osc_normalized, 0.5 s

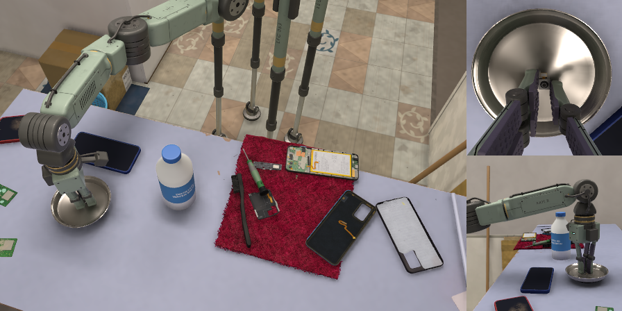R 903 152 33, 0 0 -100, -51 -86 0, 12. Camera 1045 717 886, -44 -36 -82, -64 76 1

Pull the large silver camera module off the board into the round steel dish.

[-0.001, -0.001, 0.065, 0.000, 0.000, 0.000, 0.69]
